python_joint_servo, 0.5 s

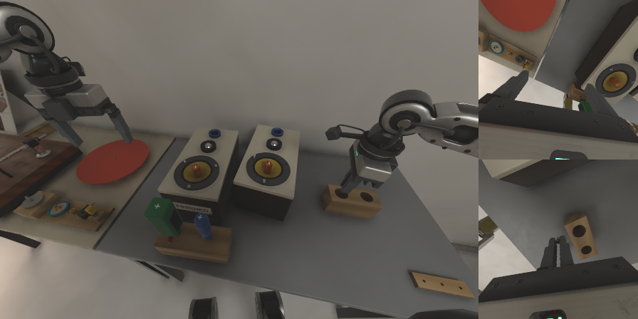R joints 78 77 -79 126 -93 91 -14, 340 -307 912, -1 -1 -100, 88 -47 0, 8. L joints 108 56 -98 94 -79 96 -142, 460 300 1015, 0 0 -100, 0 -100 0, 110. Torso joints 379. Base. Head -5 45. Camera 121 -7 1255, 70 -6 -71, -9 -100 0
right.servo_j([1.357, 1.345, -1.383, 2.192, -1.622, 1.589, -0.242])
right.gripper.move(0.008)
left.servo_j([1.893, 0.986, -1.717, 1.649, -1.385, 1.681, -2.481])
left.gripper.move(0.110)
torso.move(0.379)
base.move(0.000, 0.000, 0.000)
head.move(-0.088, 0.786)

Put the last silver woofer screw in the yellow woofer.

right.servo_j([1.460, 0.903, -1.367, 1.916, -1.601, 1.701, -0.090])
right.gripper.move(0.000)
left.servo_j([1.894, 0.986, -1.716, 1.648, -1.384, 1.681, -2.482])
head.move(-0.089, 0.785)
